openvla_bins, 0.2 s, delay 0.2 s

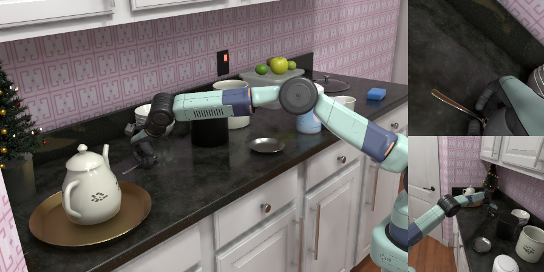R -195 92 1341, 5 92 38, -68 -24 69, 7, tips 17 31 106, 18 63 108, 6 43 75, -10 40 66, -21 39 60. Camera 583, -5 -92 -38

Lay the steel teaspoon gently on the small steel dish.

128 128 128 128 128 128 1 128 128 128 128 128 128 128 128 128 128 128 128 128 128 128
